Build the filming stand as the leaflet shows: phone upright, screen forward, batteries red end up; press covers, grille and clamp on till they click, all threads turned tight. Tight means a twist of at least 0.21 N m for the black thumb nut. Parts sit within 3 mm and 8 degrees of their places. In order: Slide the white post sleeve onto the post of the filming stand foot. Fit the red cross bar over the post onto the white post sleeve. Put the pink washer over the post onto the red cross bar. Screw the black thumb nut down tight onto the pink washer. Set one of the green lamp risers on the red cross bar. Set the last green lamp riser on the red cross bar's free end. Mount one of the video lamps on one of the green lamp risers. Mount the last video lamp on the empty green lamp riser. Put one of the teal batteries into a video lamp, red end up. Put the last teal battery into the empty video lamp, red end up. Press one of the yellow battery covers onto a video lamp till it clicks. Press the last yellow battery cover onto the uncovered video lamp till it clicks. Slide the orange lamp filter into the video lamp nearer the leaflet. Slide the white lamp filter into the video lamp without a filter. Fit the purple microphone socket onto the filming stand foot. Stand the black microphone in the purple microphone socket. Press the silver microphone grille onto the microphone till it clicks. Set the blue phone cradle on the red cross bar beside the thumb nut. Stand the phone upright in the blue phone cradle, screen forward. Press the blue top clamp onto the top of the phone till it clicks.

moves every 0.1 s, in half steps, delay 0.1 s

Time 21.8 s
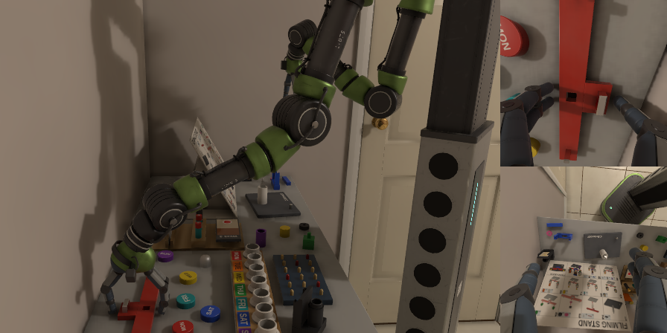C516 R537549650500600500525500403126t500425646i512574647m488574647e604543600 L441637459502600500400502491087t500553645i512448647m488448647e528540490

hold
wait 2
Lt500495500i500504500m500504500
hold
Lt500494500i500504500m500505500
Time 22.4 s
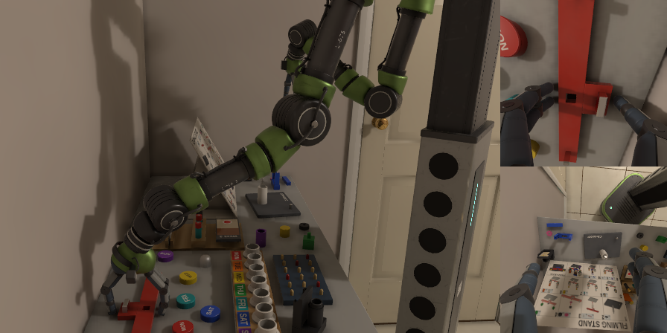C516 R537549650500600500525500403126t500425646i512574647m488574647e604543600 L441637458502600500400502491086t500553645i512449647m488449647e528539490

Lt500494500i500505500m500505500
Lt500494501m500505500
Lt500494501i500505500m500505500
Lt500495500i500505500m500505500
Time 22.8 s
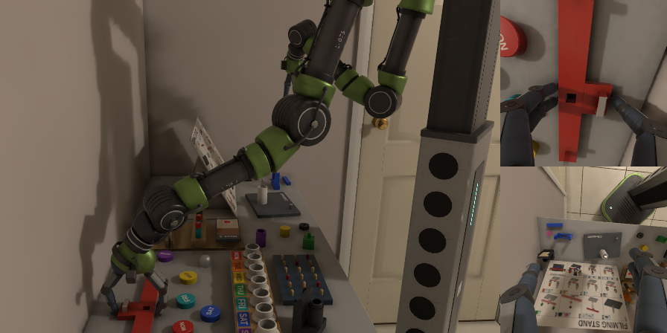C516 R537549650500600500525500403126t500425646i512574647m488574647e604543600 L441637458502600500400502491075t500547645i512454647m488455647e528539490

Lt500495500i500505500m500500499
Lt500495500m500504500
Lt500482498i500513499m500514499
Lt500469494i500523497m500524497
Lt500466491i500526495m500526495
L502492500t500465491i500528495m500528495
L504476501i500528494
L505454505500504500500
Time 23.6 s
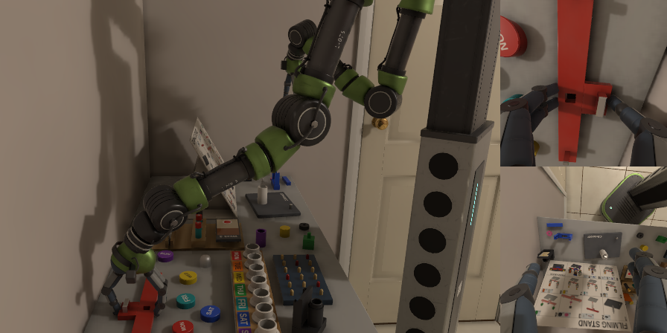C516 R537549650500600500525500403126t500425646i512574647m488574647e604543600 L441637459502600500400502491067t500543645i512458647m488458647e528540490

L510432512500508500500m500529494
L525416530500518500500
L542410551500530500500
L557410572500544500500
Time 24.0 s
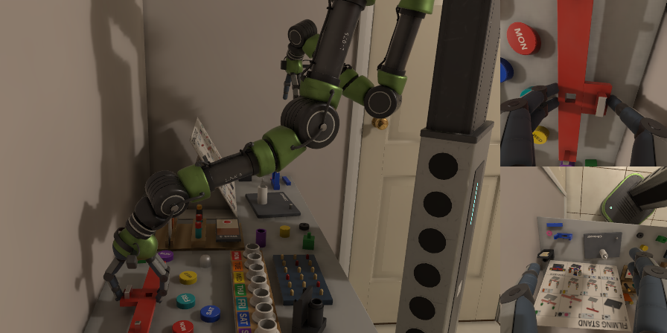C516 R537549650500600500525500403126t500425646i512574647m488574647e604543600 L443628461502600500400502496067t500543645i512458647m488458647e535542493

L568412590502552500500
L575418601502560500500
L580426608502564500500
L579434612500566500500
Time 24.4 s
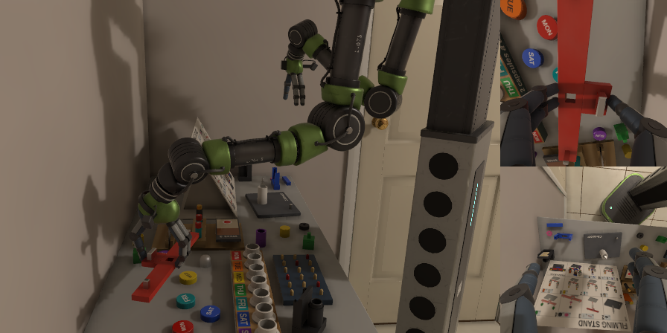C516 R537549650500600500525500403126t500425646i512574647m488574647e604543600 L454613475502600499403502525067t500543645i512458647m488458647e551544500

L578440616500568498500
L578444620500568498500
L577448622502570498500
L577452624502570498500
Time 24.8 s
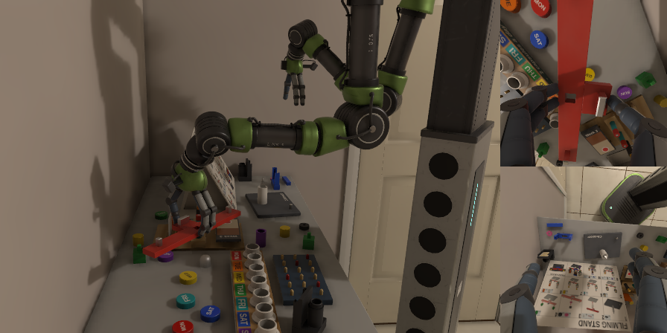C516 R537549650500600500525500403126t500425646i512574647m488574647e604543600 L468602495501600498421502561067t500543645i512458647m488458647e565544504

L575456626502572498500
L573458627502572498500
L570462631502572498500
L566466632502572498500
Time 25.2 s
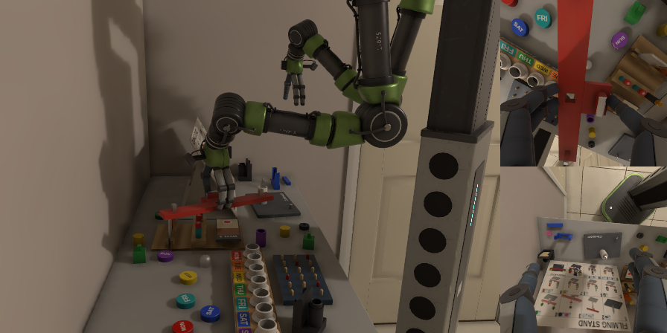C516 R537549650500600500525500403126t500425646i512574647m488574647e604543600 L481595517501600497454503589067t500543645i512458647m488458647e575542502

L565468634502572500500
L563472636502572500500
L560474639502574498500
L558478641502574498500
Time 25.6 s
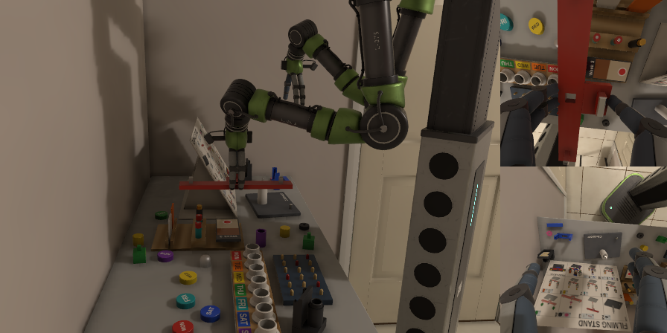C516 R537549650500600500525500403126t500425646i512574647m488574647e604543600 L492589540500600497495503600067t500543645i512458647m488458647e574542495

L556482643502574498500
L554488644502574498500
L551492646502572498500
L549496646502572498500
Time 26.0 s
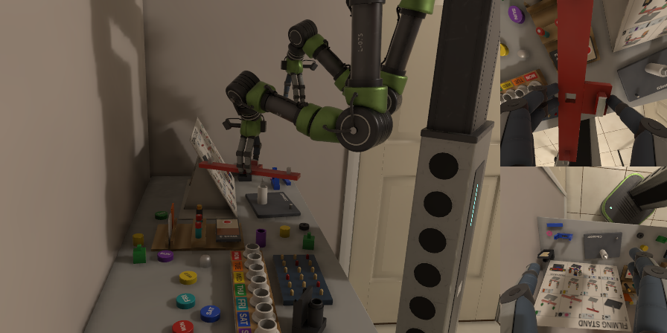C516 R537549650500600500525500403126t500425646i512574647m488574647e604543600 L502586565499600497539503592067t500543645i512458647m488458647e562544496

L547502647502572498500
L543512647502572498500
L541522646502572498500
L536534640500568498500
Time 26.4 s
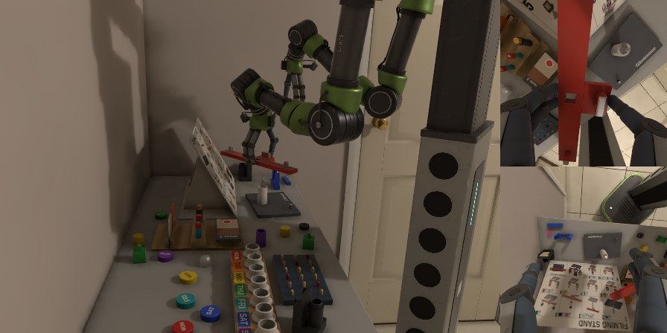C516 R537549650500600500525500403126t500425646i512574647m488574647e604543600 L510587590498600498575502567067t500543645i512458647m488458647e549544511

L532548629500562498500
L526560603502550500500
L520568576502536500500
L513566547502524500500
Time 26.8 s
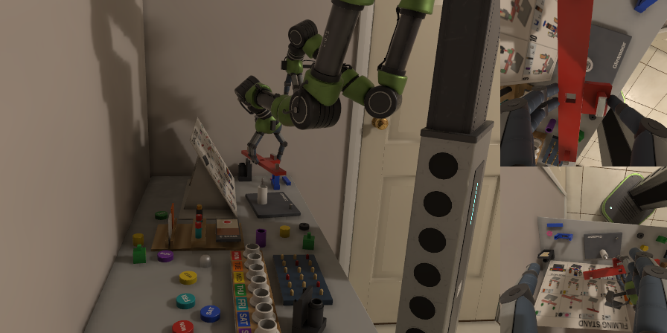C516 R537549650500600500525500403126t500425646i512574647m488574647e605543600 L515596613499600498594502534067t500543645i512458647m488458647e540539531

L506556525
L502538511502506500500
L501518504
hold
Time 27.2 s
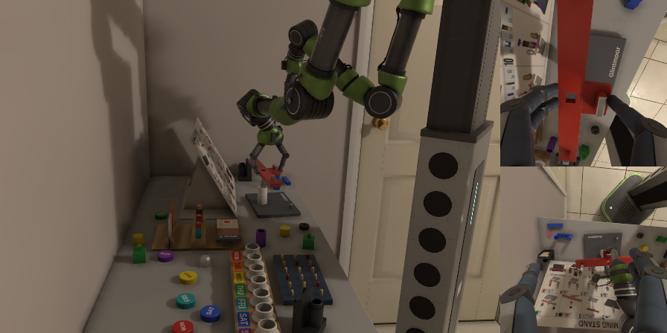C516 R537549650500600500525500403126t500425646i512574647m488574647e605543600 L517607619498600499597502524067t500543645i512458647m488458647e538535538

hold
hold
hold
L500500498
L500502498
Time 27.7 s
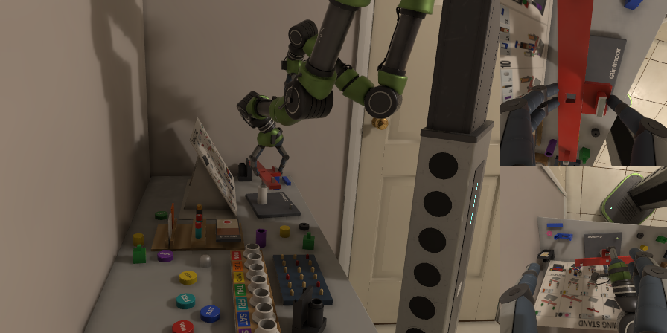C516 R537549650500600500525500403126t500425646i512574647m488574647e605543600 L517608619498600499597502523067t500543645i512458647m488458647e537535539

L500504498502500500500
L500504498
L501506496
L503508496
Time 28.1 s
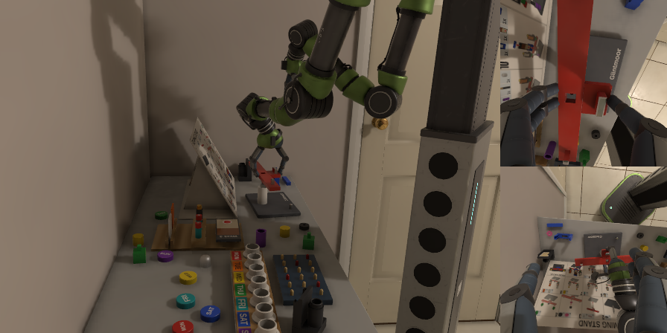C516 R537549650500600500525500403126t500425646i512574647m488574647e605543600 L517609619498600500597501523067t500543645i512458647m488458647e537535539

L502508498
L502508498
L500508498
L500510498
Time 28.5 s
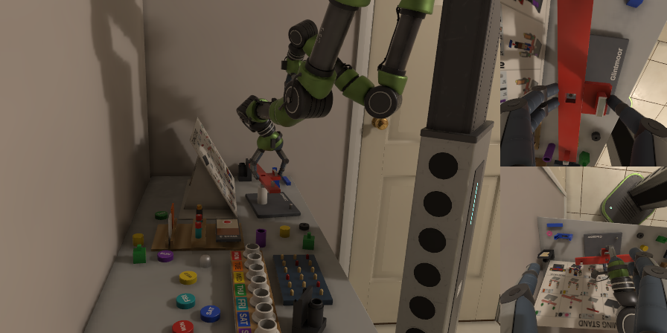C516 R537549650500600500525500403126t500425646i512574647m488574647e605543600 L517611619499600500597501523067t500543645i512458647m488458647e537535539

L500510498
L500508498
L500508498
L500508498
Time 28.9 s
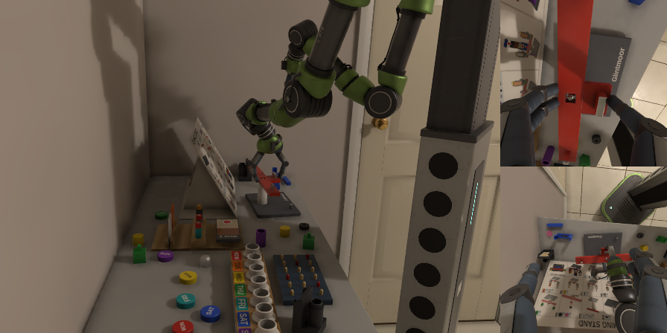C516 R537549650500600500525500403126t500425646i512574647m488574647e605543600 L517614619499600500597501523067t500543645i512458647m488458647e537534540

L502508498
L502510498
L502510498
L500510498
